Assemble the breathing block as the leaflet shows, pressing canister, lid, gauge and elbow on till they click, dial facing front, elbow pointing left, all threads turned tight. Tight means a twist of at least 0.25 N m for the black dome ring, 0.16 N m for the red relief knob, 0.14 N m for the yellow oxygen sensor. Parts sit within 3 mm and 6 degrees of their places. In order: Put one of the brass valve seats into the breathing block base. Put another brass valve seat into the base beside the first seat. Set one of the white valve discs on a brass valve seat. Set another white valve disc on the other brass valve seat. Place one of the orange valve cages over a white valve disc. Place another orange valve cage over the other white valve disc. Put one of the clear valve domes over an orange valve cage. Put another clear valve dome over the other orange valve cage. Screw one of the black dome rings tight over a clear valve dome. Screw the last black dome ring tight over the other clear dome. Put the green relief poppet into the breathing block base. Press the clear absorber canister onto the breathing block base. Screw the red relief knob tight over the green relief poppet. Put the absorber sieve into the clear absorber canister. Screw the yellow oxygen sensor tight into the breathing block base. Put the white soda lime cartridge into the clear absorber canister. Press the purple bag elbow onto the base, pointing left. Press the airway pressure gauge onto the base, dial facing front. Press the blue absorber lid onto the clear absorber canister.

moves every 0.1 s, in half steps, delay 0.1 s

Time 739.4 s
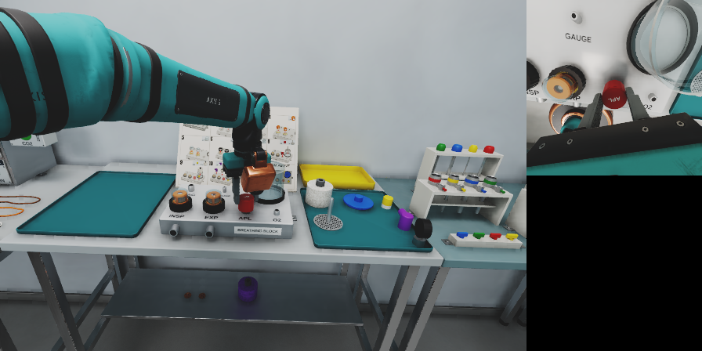C524 R495589400500600500596500527041

hold
hold
hold
hold
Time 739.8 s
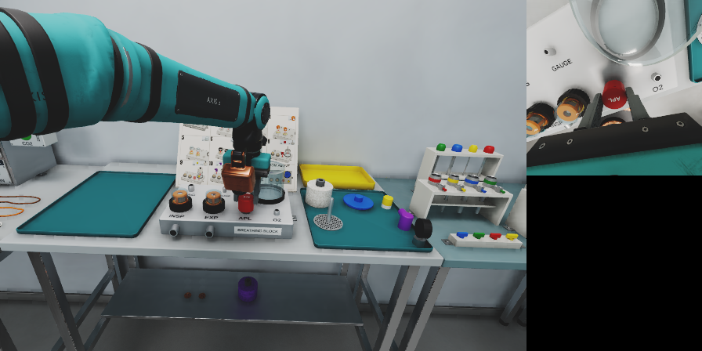C524 R495589400500600500598500482041

hold
R498500498500502500510
hold
hold
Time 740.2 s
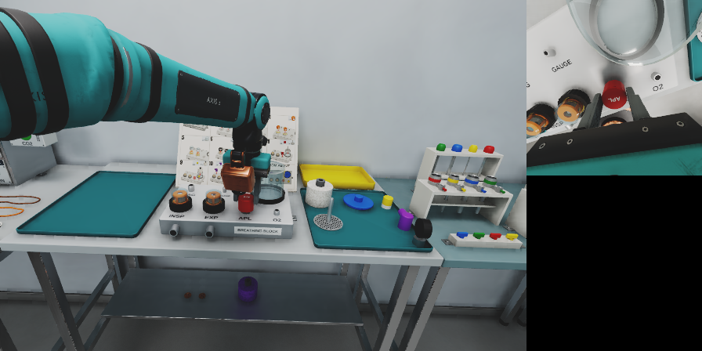C524 R495589400500600500598500481051

hold
R499496496500474500500
R499496496500430500500
R500496498500390500500
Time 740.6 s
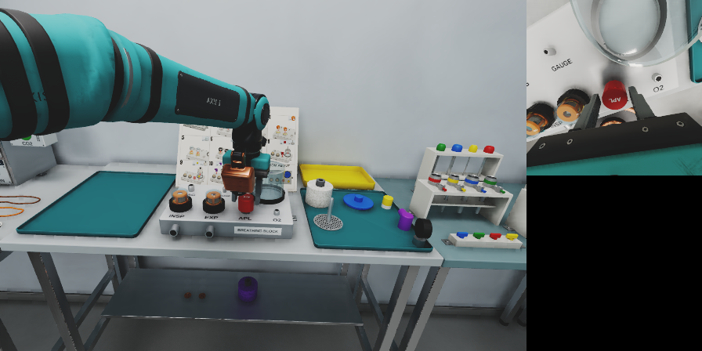C524 R495589400500600500599500487051

R498496498502366500500
R498496498502356500500
R499496498501352498500
R499496497501352498500
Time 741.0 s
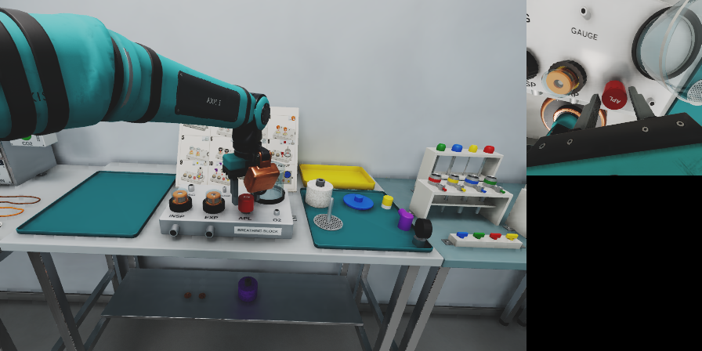C524 R495589400499600500583500556051

R498496499501352498500
R499496498500352500500
R498496496500352500500
R499496496500352500500
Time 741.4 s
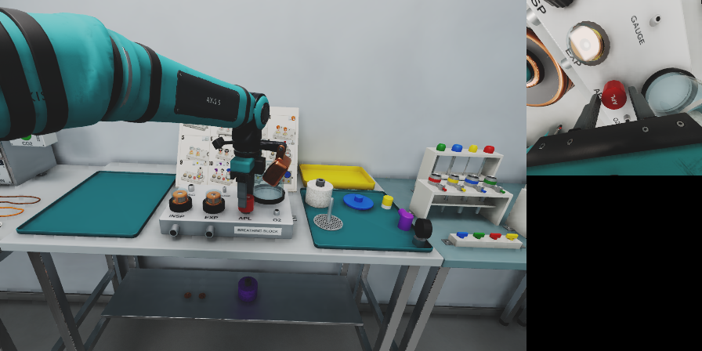C524 R495589400500600500515500599051

R500496496500352500500
R498496498500352500500
R499496497500352500500
R498496499500352500500
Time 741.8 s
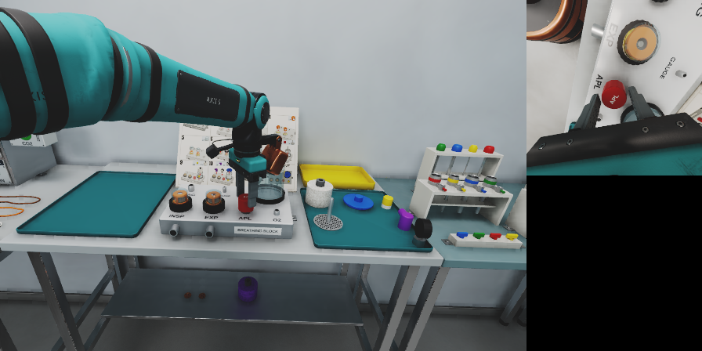C524 R495588400500600499437500578051

R500496497500354500500
R499496498501354502500
R499496498501352502500
R500496498502352500500
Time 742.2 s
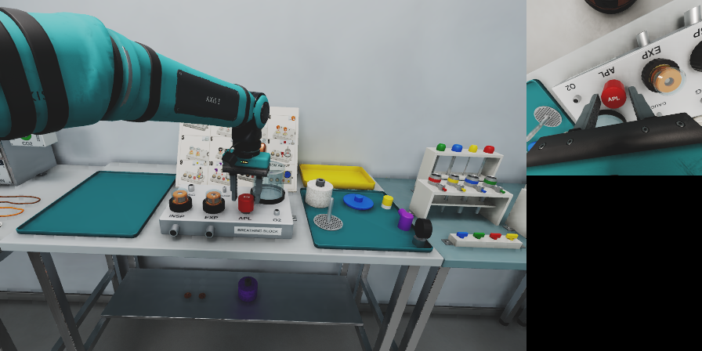C524 R495588400500600499400500507051

R498496498502352500500
R499496498500352500500
R499496497500352500500
R500498497500352500500
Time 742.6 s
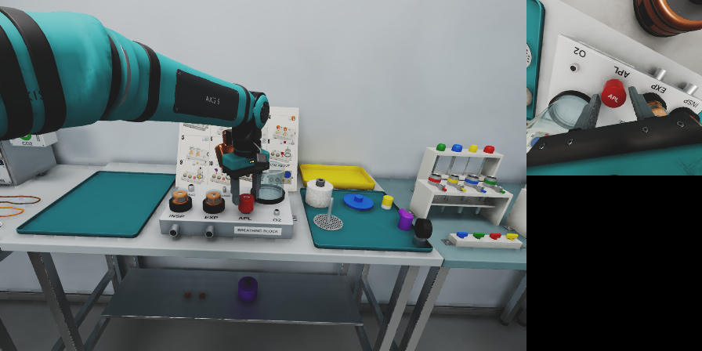C524 R494588400500600500427500431051

R500496497500352500500
R499496498500378500500
R499496498500420500500
hold
